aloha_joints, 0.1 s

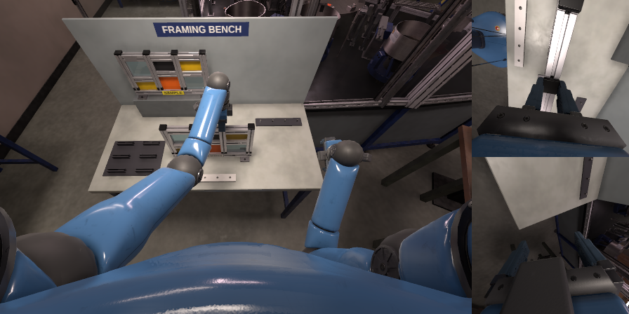R joints 18 -2 127 -2 -94 -109, 474 -355 264, 48 -20 -85, 88 6 48, 94. L joints -16 41 65 -1 -106 -73, 638 54 249, 1 1 -100, 100 2 1, 29. Torso joints 845. Base. Camera 93 -1 910, 50 0 -86, -1 -100 0
[-0.284, 0.720, 1.139, -0.011, -1.854, -1.274, 0.31, 0.315, -0.035, 2.222, -0.040, -1.644, -1.911, 1.00, 0.845, 0.000, 0.000, 0.000]

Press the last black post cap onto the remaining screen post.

[-0.285, 0.721, 1.106, -0.017, -1.831, -1.275, 0.20, 0.312, -0.027, 2.215, -0.042, -1.648, -1.909, 1.00, 0.844, 0.000, 0.000, 0.000]
